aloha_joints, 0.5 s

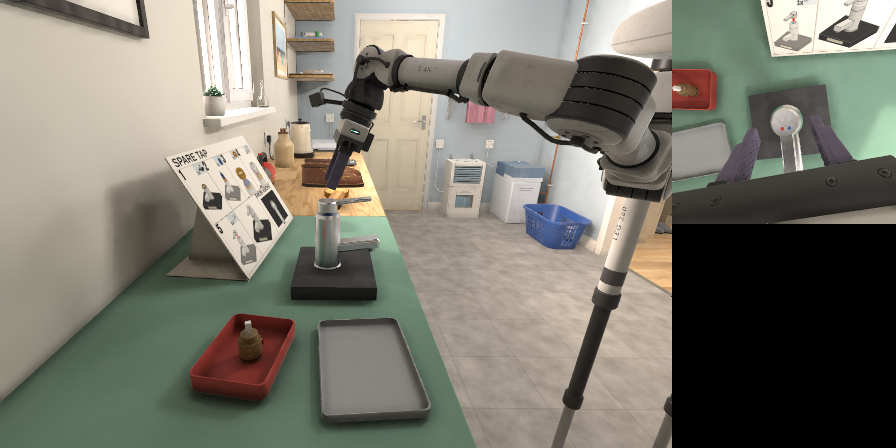R joints -49 110 81 95 88 84 -56, 830 4 222, 36 6 -93, 15 -99 0, 60. Torso joints 671. Camera 766 718 383, 7 -94 -34, -100 -8 1
[-0.864, 1.914, 1.422, 1.653, 1.528, 1.473, -0.982, 0.54, 0.671]

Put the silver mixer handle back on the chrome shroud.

[-0.902, 1.900, 1.275, 1.710, 1.519, 1.607, -1.008, 0.54, 0.671]
